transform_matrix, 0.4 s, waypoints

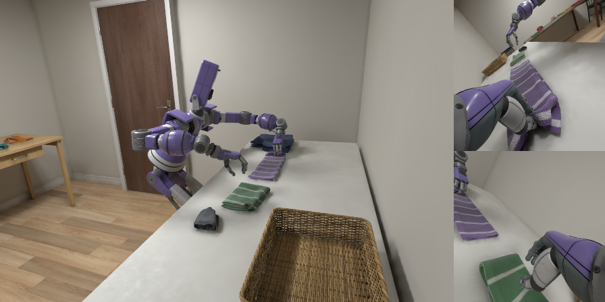R 495 -383 909, 28 13 -95, 86 40 31, 32, tips 15 23 124, 21 70 125, 4 70 125, -13 70 122. L 566 232 800, 0 -13 -99, 0 99 -13, 3, tips 13 -33 125, 21 -50 125, 1 -52 126, -13 -47 122. Base. Camera 878 -1534 1393, -34 89 -30, 94 34 -5
right matrix: -0.423 0.861 0.282 0.495 0.906 0.402 0.131 -0.383 0.000 0.311 -0.950 0.909; gripper: 0.032; thumb: 0.015 0.023 0.124; index: 0.021 0.070 0.125; middle: 0.004 0.070 0.125; ring: -0.013 0.070 0.122
left matrix: -1.000 0.001 0.003 0.566 0.001 0.992 -0.128 0.232 -0.003 -0.128 -0.992 0.800; gripper: 0.003; thumb: 0.013 -0.033 0.125; index: 0.021 -0.050 0.125; middle: 0.001 -0.052 0.126; ring: -0.013 -0.047 0.122
base: 0.000 0.000 0.000

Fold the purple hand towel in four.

right matrix: -0.423 0.861 0.282 0.495 0.906 0.402 0.131 -0.383 0.000 0.311 -0.950 0.908; index: 0.021 0.071 0.125
left matrix: -1.000 0.000 -0.001 0.566 0.000 0.994 -0.106 0.228 0.001 -0.106 -0.994 0.823; gripper: 0.000; thumb: 0.020 -0.077 0.102; index: 0.018 -0.025 0.113; middle: 0.005 -0.039 0.119
